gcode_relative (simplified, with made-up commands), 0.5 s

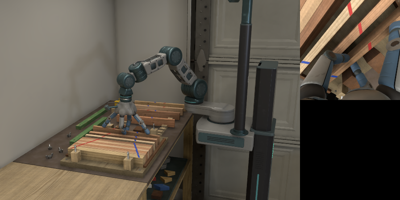R 471 365 78, 4 0 -100, 7 -100 0, 9, tips 0 -14 156, 119 0 142, 0 14 157, -118 0 143. Base. Camera -253 1741 679, 38 -88 -27, -92 -39 -1

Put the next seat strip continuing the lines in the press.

G91 G1 X0.1 Y0.7 Z-8.0 A-0.2 B1.9 C0.0 S0.0
